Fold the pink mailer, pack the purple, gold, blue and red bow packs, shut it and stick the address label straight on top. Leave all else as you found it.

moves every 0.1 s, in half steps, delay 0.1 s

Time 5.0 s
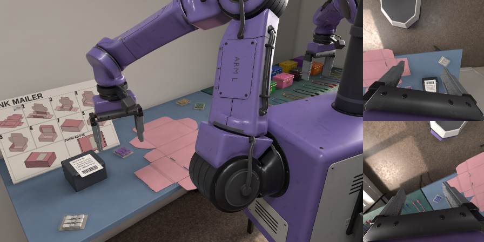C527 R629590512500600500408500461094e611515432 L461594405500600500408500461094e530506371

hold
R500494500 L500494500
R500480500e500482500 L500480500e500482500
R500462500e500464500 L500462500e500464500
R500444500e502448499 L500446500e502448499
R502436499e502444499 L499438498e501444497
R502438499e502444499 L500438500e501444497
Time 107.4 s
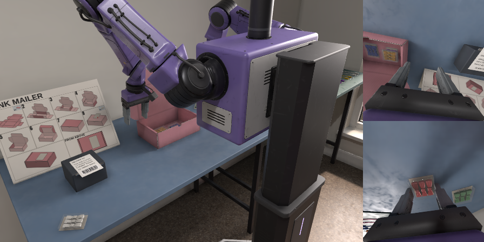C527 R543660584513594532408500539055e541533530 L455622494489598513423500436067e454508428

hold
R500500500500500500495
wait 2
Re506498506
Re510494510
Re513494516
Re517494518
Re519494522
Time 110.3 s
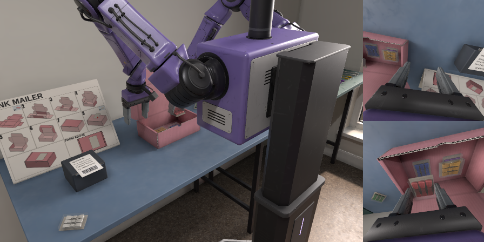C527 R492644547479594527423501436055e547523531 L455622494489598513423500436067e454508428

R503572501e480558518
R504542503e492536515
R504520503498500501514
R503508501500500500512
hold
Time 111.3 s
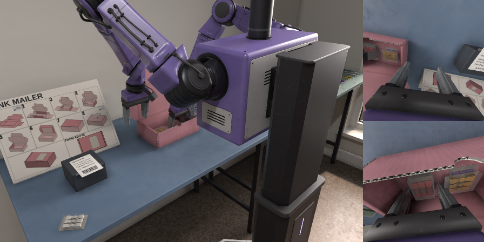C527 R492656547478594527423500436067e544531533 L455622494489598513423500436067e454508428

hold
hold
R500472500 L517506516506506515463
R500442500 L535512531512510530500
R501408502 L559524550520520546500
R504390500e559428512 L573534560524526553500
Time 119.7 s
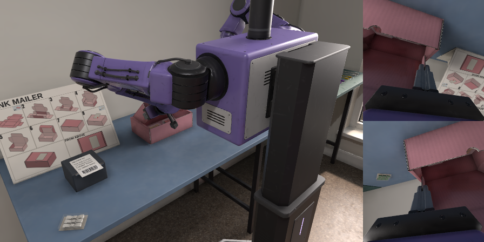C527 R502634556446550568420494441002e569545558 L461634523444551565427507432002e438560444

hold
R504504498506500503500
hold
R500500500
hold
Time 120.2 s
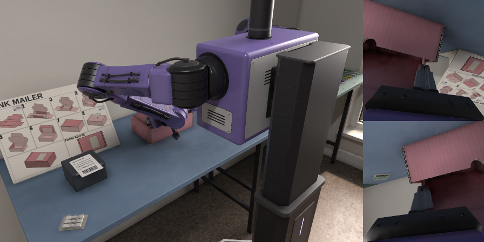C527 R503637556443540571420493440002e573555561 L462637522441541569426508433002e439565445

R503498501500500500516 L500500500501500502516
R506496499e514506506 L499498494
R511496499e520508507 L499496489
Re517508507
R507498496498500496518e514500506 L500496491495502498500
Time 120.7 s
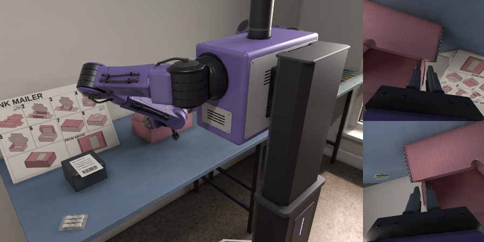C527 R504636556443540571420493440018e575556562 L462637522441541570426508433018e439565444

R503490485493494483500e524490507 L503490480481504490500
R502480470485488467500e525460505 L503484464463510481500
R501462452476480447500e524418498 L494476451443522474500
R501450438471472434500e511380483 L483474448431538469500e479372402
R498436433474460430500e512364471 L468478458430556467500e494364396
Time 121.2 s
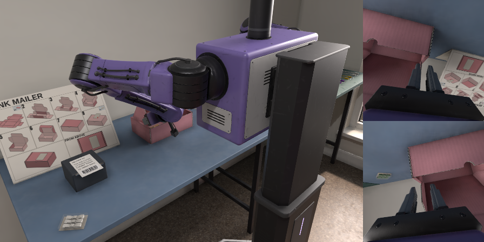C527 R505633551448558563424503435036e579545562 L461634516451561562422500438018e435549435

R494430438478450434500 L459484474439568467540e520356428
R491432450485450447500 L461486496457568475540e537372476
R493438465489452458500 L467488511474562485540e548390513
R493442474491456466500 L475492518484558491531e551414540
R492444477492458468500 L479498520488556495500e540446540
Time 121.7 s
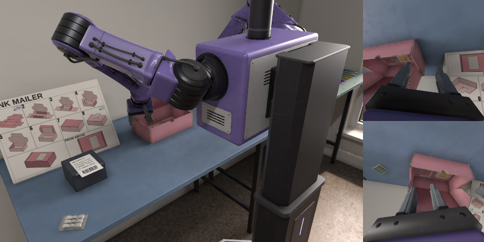C527 R504619540461583539455520413036e584525556 L454632512489587548402499479078e442525429

R490444478494460467500 L482498526495556498500e503500510
R489444476494460467500 L486504528498558501500e467554481
R489442476494458467500 L490508528498560501500e449588464
R485432476493448461500 L493516529496574502500e449610468
R481424474490438453500 L499522532496588502500e461616491
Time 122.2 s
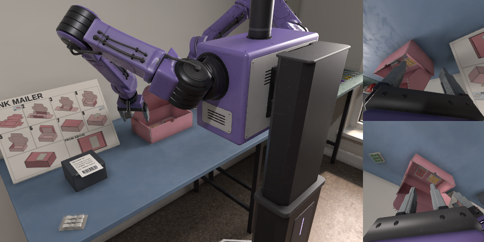C527 R502607535472593525489523403036e586520553 L451633517509589544402500521085e437534428

R465422482488426452500 L508526532496592502500e476606515
R451430493483420457500 L512528527497588499500
R436448507482422467500 L512524518499568498500
R430464517483428473500e426540497 L509518513500548500500
R441478518488444482500e434538495 L507510508
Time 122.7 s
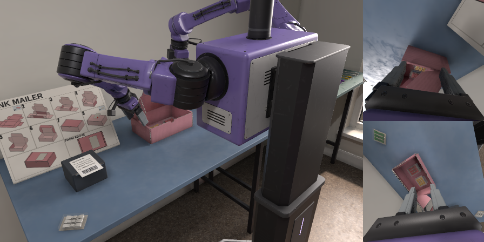C527 R493593533493600506544509411036e574523552 L452638523531590529431501572085e435551432

R457486514492462489500 L504504503501512502500
R477494508494480494500
hold
hold
hold
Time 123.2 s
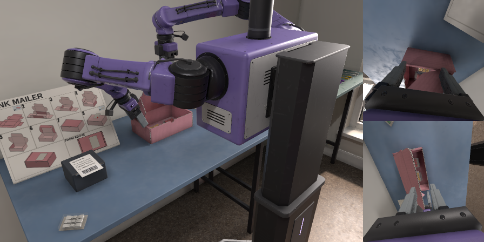C527 R485591535500600500564500423036e567527551 L453639523533591527437500577085e435551433

hold
R495518507503500501500 L500518504
R491538512504500503500 L501532506
R497568506505500504500 L501538506
R509588491505500504500e502534517 L500532504
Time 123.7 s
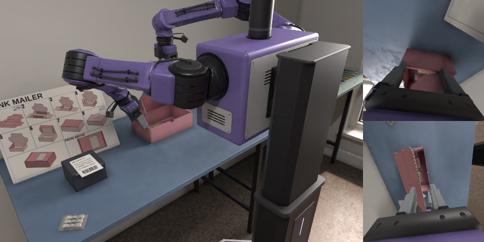C527 R484596537499600502564502423036e567529552 L453643524533591527437500577085e435554435

R529594466506500506500 L500524500
R544588447506500506500 L501526497
R549586439506500506500 L501528497
R548590442506500503500e505518509
R544596447505500504500e495528507
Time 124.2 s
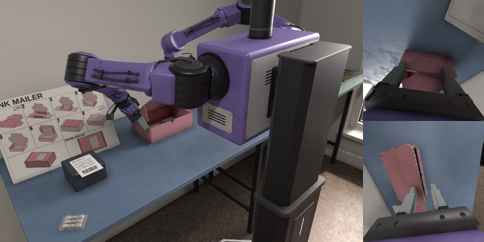C527 R493615527495600506563508423036e568533554 L453643525534590528437500577085e435555436

R539602454505498504500e487532505
R532606462505498504500e480536501
R524610469505500504500e472544499
R517616477506500503500e466550496
R511616487507500505500e465558494
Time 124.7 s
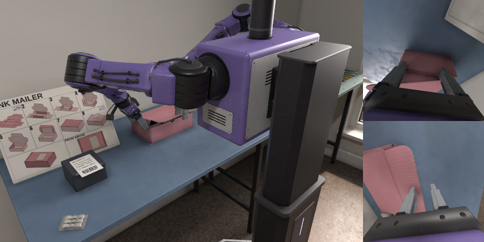C527 R500637519491599511563514424036e564542555 L453643525534590528437500577085e435555435

R503610496508500507500e466558491
R497598504508500507500e470556491
R496576505506500506500e477546492
R497558504e486536496
R498534505
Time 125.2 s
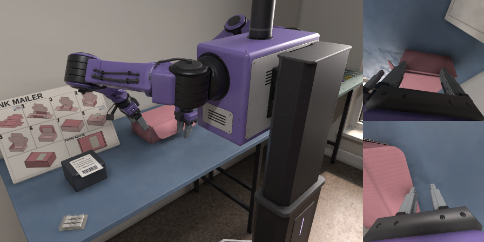C527 R500655518486598516562521425036e558552553 L453643525534590528437500577085e435555435

R498516505500500500500
R495492507503500501500
R493470508
R489444513504500503500
R482426521506500503500e518450504
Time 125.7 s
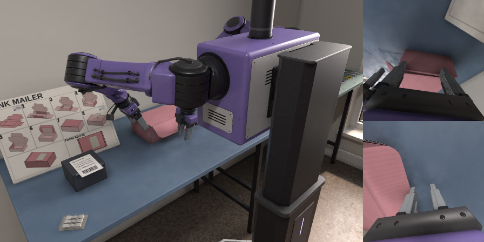C527 R500653518486597517562522425035e559550553 L453643525534590528436500577085e435555436

R470424537507500505500e524454507
R457432551
R447456565
R440478571
R449496562e502512504
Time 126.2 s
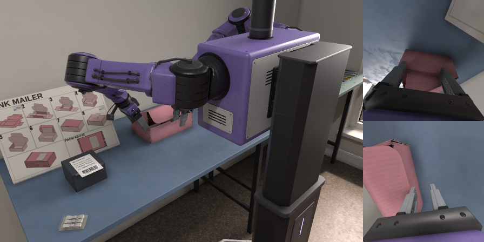C527 R493641526484597520562526426035e562543554 L453643525534590528436500577085e435555435

R461504546e499516503
R475516529e496520502
R485530515e494524501
R498540501504500503500e490522499
R507540492505500504500e488512495
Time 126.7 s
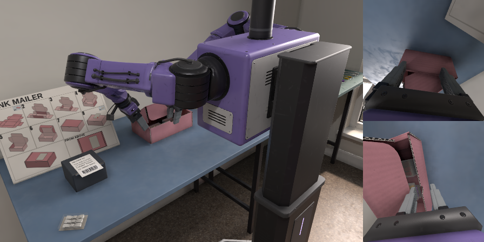C527 R489644532483596521562527426035e561548554 L453643525534590528436500577085e435555435

R507528492505500504500e494504497
Re497506499
hold
hold
hold
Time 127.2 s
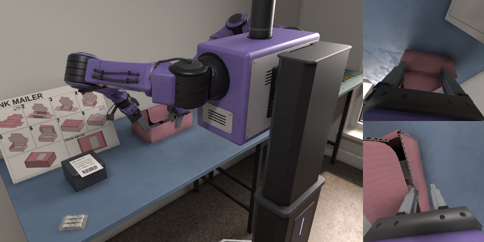C527 R490647530481595523561530427036e560548554 L453643525534590528436500577085e435555435

L489500501498500505500
L477470508501500506500
L463424520506500511500e499462485
R498502501500500500500 L457378534510500510500e500448484
L480366552510502510500e508446502
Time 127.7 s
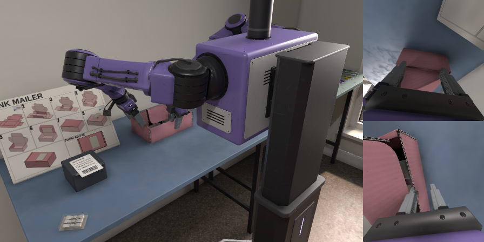C527 R490648531481596523561529426036e560549554 L448634527530590531436495577085e435550433

L515380569509502509500e518448529
L562422589e531462565
L597462600e541478589
L620498604e552496604
L619522595e557506601
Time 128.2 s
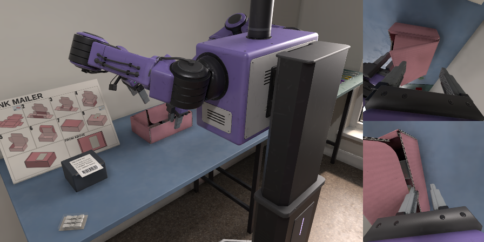C527 R490648531481595523561530427036e560549554 L460618545527590534437490577085e441543447

L588544566e544522577
L551562532e524530544
L521570505e507532517
R500502500504500503500 L508566493e501526506
R497500504524500519500 L506556490e500520504
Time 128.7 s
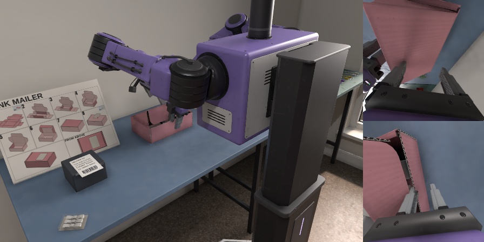C527 R490648530481595523561530427035e560549554 L472628553528590534437491577085e447548457

R497498506547500536500 L503544494e499516503
R495498507563500550500 L503526496e498512501
R495494503566500555500 L500516496
R501482490551498545500e456522469
R511472478533498532500
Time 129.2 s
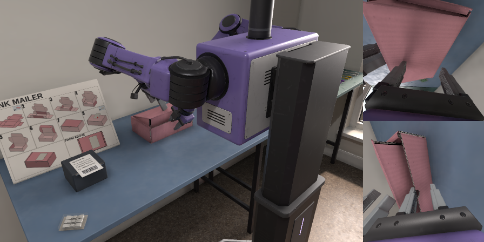C527 R489647532456570556545571446036e551550548 L473633552528590534437491577085e447550457

R521466468522498520500
R526466468514500513500 L500510500
R532470478499510507500 L503518496
R536474494481520503500 L505532493
R547470511461534499500 L505540493
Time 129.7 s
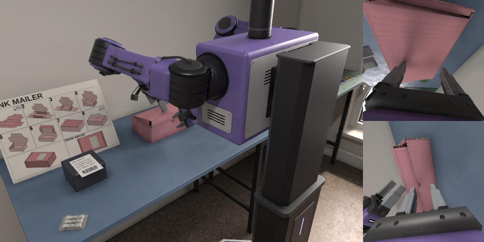C527 R495641526451562561535578449036e550549547 L473635551527590534437490577085e447551457

R558466519444544496500e594462561 L504536495
R564458522435552497500e617462564 L501524497
R566454521433554498500e631468561
R562456519437552497500e630476551
R554460516442546497500
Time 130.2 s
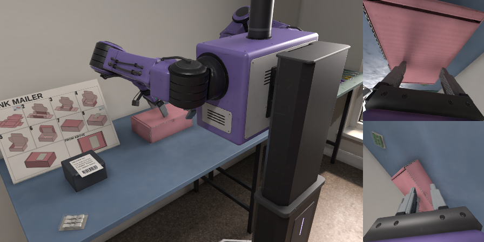C527 R508632531471586542512547413036e573541559 L474640551527590534437490577085e447553458

R539470513456534499500
R525480509470522498500
R514490504484512500500
R505496502
R500498500497502499500
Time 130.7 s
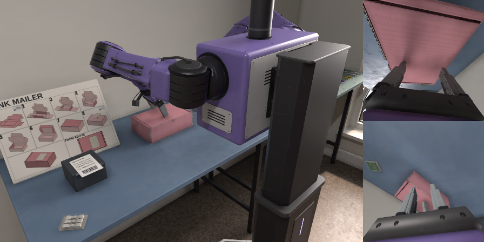C527 R514628532477594527496527404036e587540562 L474640551527590534437490577085e447553458

hold
hold
hold
L495474496506498499460
L488450486514496497460
L470444457526492493460
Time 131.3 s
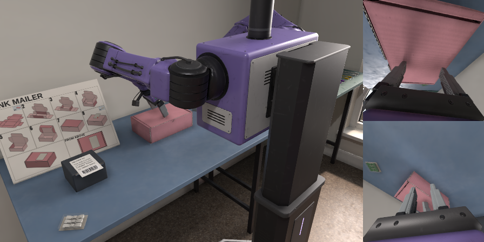C527 R513628533478594527496527404036e587540562 L473638550527589535436489576061e445551455

L452460424537488489484e432484369
R501500497 L435480392548484488500e427502330
L428492380554482491500e439514310
L437492391549484498500
L453490412539488504500
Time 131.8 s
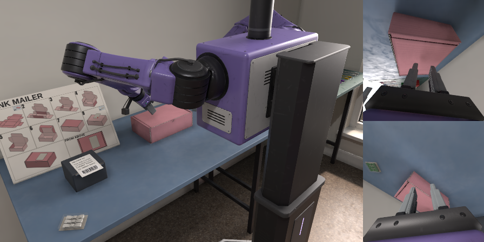C527 R513628532478594527496527404036e587540562 L461632532527573563428472563030e433549424

L468486433529494507500e505450443
L469486439523494508500e515420478
L459484424525492516500
L442482393530490527500
L434486365534486538500
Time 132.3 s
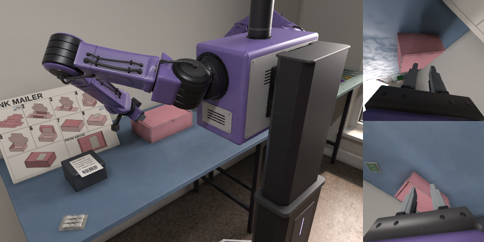C527 R514628533478594527496526404036e587540562 L454629516518559579427454551030e435535413

L435496349535484547500
L445508343532482551500
L456520342528480553500
L465526342525476555500
L468528340523472556500
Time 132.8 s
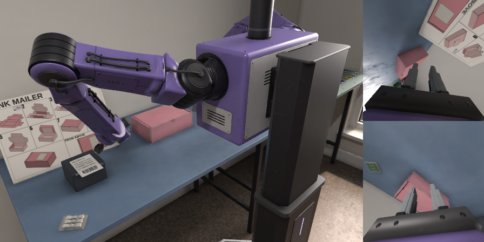C527 R513628532478594527496527404036e587540562 L441629484491540591444422528030e440538386

L469526337520466558500
L468518331519458560500
L465510330515452565500
L463500334514444568500
L465514364508450557500
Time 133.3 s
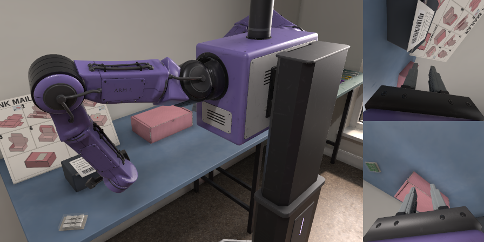C527 R513628532478594527496527404036e587540562 L434632450454515587478403505030e443547375

L470546414505464538500
L475566461501482520500
L481562490
L489542501
L496522502
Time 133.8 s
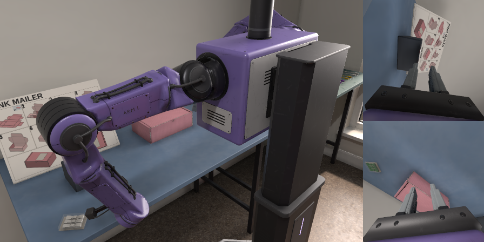C527 R513628532478594527496527404036e587540562 L429641436436500577500400499030e448564368

hold
hold
hold
L489500513
L478500526
